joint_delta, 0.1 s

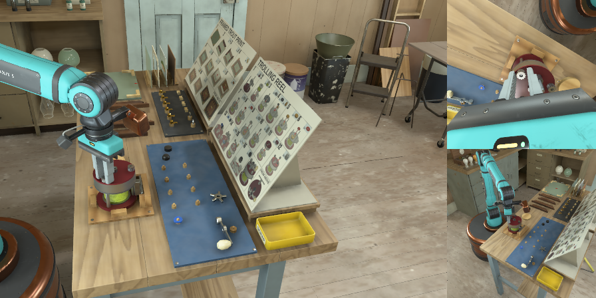R joints 53 -5 104 0 81 -71, 392 -437 113, 0 -1 -100, -32 95 -1, 24. Camera 113 -1252 742, 53 65 -54, 80 -60 6

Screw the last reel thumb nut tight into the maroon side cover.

R501502499503504138500
